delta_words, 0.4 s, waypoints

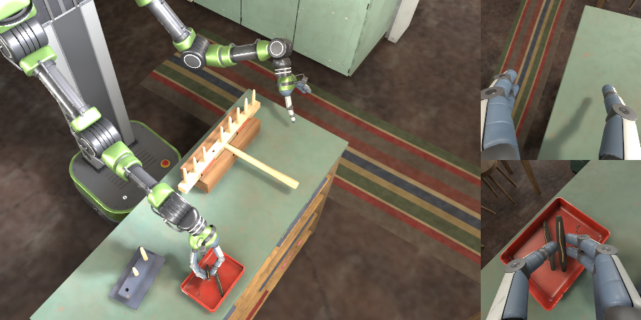R -79 1351 489, 11 78 -62, -99 0 -17, 10, tips 0 -13 144, 12 14 147, -12 15 147. L 249 1336 1153, 51 85 -14, -39 8 -92, 126, tips 0 75 145, 12 -74 147, -12 -74 147. Base. Camera 1406, 1 83 56, 100 -1 0

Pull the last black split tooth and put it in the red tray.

R left 3 up 55 away 14 tipnear 4 ccw 5 tipright 3 open 35t500480501i500518500m500518500 B500500500
